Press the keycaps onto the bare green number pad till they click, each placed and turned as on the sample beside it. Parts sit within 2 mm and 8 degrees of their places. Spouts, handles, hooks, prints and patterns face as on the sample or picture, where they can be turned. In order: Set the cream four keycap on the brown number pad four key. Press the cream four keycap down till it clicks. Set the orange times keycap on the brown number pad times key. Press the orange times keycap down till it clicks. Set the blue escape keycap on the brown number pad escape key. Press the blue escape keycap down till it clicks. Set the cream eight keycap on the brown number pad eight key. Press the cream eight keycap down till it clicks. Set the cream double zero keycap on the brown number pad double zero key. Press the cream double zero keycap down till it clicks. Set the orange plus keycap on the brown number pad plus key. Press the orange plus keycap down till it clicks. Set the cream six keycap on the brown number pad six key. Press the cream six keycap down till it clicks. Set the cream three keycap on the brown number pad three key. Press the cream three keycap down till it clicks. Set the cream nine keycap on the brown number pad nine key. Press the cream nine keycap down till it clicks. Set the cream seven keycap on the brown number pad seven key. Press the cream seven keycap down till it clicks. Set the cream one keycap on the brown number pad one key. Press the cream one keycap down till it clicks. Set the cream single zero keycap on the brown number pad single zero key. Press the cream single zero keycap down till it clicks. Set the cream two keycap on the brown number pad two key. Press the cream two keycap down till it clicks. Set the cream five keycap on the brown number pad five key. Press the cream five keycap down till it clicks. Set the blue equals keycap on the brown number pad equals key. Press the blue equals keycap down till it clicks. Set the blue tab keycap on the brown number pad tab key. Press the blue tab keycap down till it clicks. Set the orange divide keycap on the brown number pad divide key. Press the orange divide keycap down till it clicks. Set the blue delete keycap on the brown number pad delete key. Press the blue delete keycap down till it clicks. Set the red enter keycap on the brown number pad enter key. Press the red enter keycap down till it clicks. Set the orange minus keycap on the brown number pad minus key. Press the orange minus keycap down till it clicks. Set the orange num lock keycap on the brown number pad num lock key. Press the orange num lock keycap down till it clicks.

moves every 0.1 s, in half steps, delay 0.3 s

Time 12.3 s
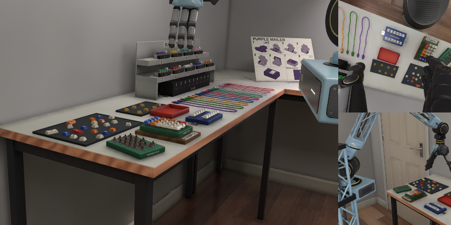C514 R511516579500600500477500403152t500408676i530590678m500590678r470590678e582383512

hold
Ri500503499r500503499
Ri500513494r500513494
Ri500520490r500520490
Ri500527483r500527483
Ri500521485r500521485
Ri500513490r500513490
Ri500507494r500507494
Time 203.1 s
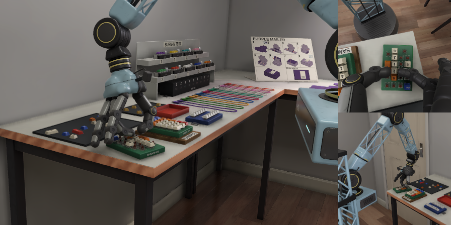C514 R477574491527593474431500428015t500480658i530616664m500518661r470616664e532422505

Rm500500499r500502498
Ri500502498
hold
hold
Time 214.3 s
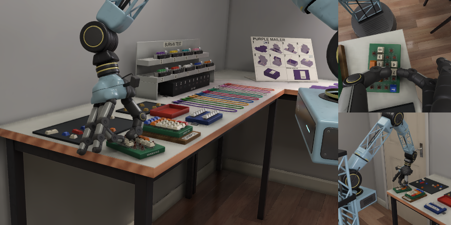C514 R471577484529593475431502427010t500481658i530611667m500515660r470616664e526425502

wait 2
R502502500
Rt500503499i500499501
Rr500500499
hold
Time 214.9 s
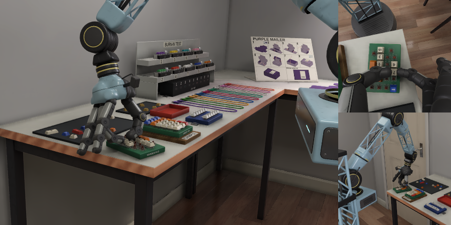C514 R471577484529593476431502428010t500481658i530611667m500515660r470616664e526425502

Rr500501499
hold
hold
hold
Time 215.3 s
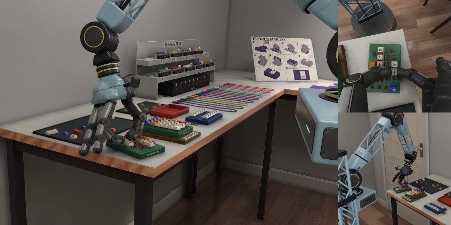C514 R471577484529593476431502427010t500482657i530610668m500515661r470612668e526425502

R502502498
hold
hold
hold
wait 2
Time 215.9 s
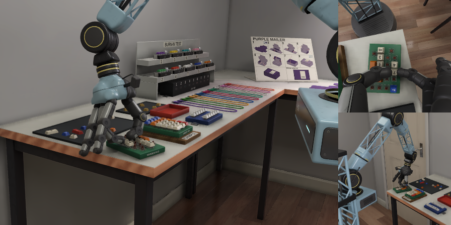C514 R471577484529593476431502427010t500482657i530610668m500515661r470612667e526425502

R500498500
R500494500
R500488500
R500486502
R498490502
R496494504
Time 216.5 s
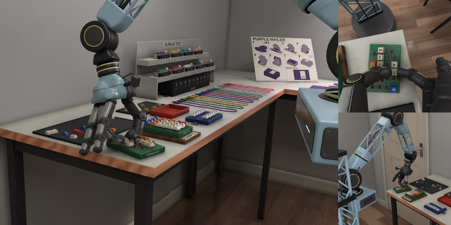C514 R471577484529593475431502427010t500482658i530610668m500515661r470612667e526425502

R496498502
hold
hold
hold
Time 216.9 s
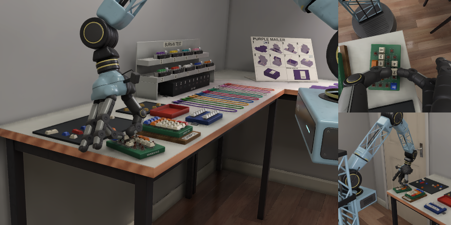C514 R471575484529593475431502427010t500482658i530610668m500515661r470612667e527424502

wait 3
R502506500494502504500
R504512498491504509500
R504512500
R502510500498502504500
hold
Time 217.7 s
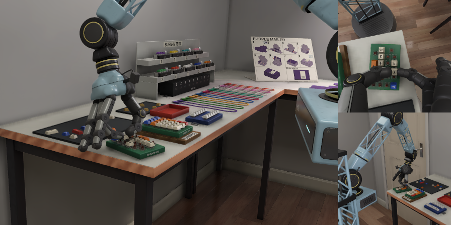C514 R471575484528593474431501428010t500482658i530610668m500515661r470612667e528424502

R500504500
hold
hold
hold
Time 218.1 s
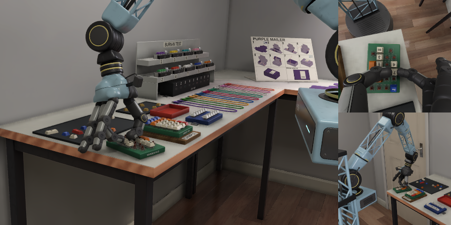C514 R471577484524593471430496429010t500482657i530610668m500516661r470612667e529424505

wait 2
R502502500
hold
R502502500
hold
